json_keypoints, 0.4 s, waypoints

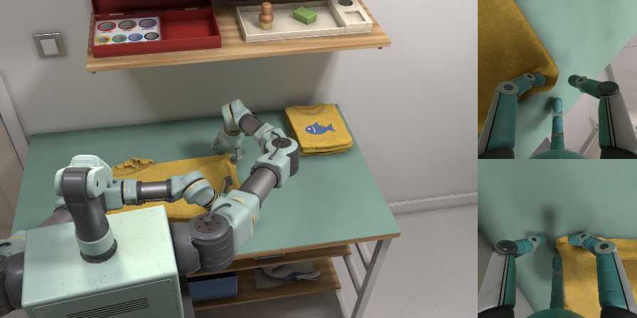R 650 -405 805, 31 2 -95, -74 63 -23, 42, tips 0 -29 147, 25 14 147, -26 14 147. L 320 -371 810, -5 -59 -81, -7 -81 59, 44, tips 0 29 147, 27 -16 147, -27 -15 147. Base. Camera -563 -117 1993, 69 -19 -70, -25 -97 1
{"right": {"points": [612.7, -407.4, 919.0, 673.4, -424.3, 812.2, 627.3, -384.8, 797.9], "thumb": [0.0, -29.4, 146.6], "index": [25.0, 14.2, 146.6], "middle": [-25.6, 14.3, 146.7]}, "left": {"points": [326.7, -300.6, 907.6, 318.1, -396.8, 829.4, 322.9, -345.0, 791.6], "thumb": [0.0, 28.6, 146.5], "index": [26.9, -15.7, 146.7], "middle": [-26.8, -14.9, 146.6]}, "base": [0.0, 0.0, 0.000]}

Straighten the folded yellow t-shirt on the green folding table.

{"right": {"points": [612.8, -407.8, 922.0, 673.6, -424.8, 815.2, 627.2, -385.0, 800.9], "thumb": [0.0, -29.0, 146.5], "index": [25.1, 14.4, 146.9], "middle": [-26.0, 14.4, 146.5]}, "left": {"points": [326.1, -300.9, 911.4, 317.6, -396.2, 832.7, 322.2, -346.1, 796.0], "thumb": [0.0, 29.5, 146.5], "index": [25.7, -14.6, 146.6], "middle": [-25.4, -14.1, 146.9]}}
